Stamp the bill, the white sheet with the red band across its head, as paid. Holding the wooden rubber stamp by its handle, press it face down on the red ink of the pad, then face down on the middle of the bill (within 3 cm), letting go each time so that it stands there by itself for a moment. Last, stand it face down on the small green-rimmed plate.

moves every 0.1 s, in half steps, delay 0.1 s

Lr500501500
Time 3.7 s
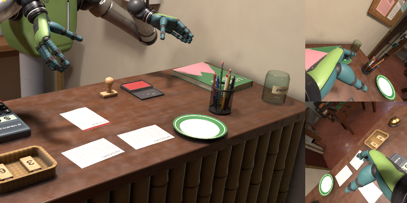C523 R450591554585553505481540410096t515488623i521606624m504606625r487607622l472604602e345604559 L531603659533544417407501464096t515512623i521394624m504394625r487393622l472396602e505631758

L500502492502506498500t500494501i500506501m500506500r500506500l500504502
L497508482504514496500t500489501i500511501m500512500r500512500l500509504
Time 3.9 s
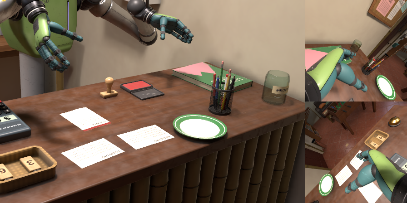C523 R450591554585553505481540410096t515488623i521606624m504606625r487607622l472604602e345604559 L531603658532545416406502466096t515511623i521396625m504395625r487395622l472397603e505631758

L490512470506522494500t500488501i500512501m500512500r500512500
L482516461508528492500t500487500i500512500m500512500r500512500l500504502
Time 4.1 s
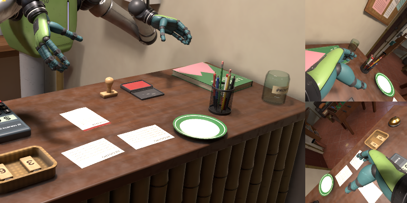C523 R450591554585553505481540410096t515488623i521606624m504606625r487607622l472604602e345604559 L531604656528545415404504471086t515504624i521404626m504403625r487402622l472402605e505631758

L472516457509532489500t500498500i500501500m500501500r500506500l500505503
L462514462509534489500t500489500i500505500m500503500r500506500l501507503
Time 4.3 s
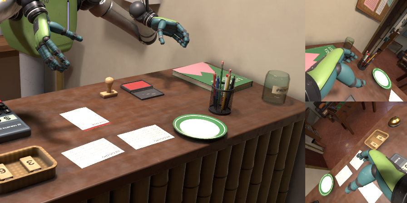C523 R450591554585553505481540410096t515488623i521606624m504606625r487607622l472604602e345604559 L527606650518548414402509485072t515496624i521410626m504409625r488410622l472405607e504631759

L456510468509534489500t500497500i500502500m500503500r500502500l501507502e505484514
L453510472509534489500t500496500i500504500m500505500r500503500
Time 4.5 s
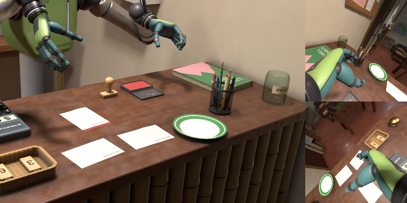C523 R450591554585553505481540410096t515488623i521606624m504606625r487607622l472604602e345604559 L523607647511550414401512495068t515493625i521411626m504409625r488412622l473409609e504631759

L449508477509534489500i500499500m500501500
L447510479509534489500t500488500i500505500m500502500
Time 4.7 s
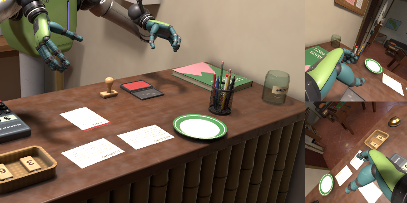C523 R450591554585553505481540410096t515488623i521606624m504606625r487607622l472604602e345604559 L517608644502553415402517508065t515492625i521413626m504412625r488413622l473412609e505629761

L449510481507534490500t500499500i500502500m500503500
L447510483509534489500t500495500i500503500
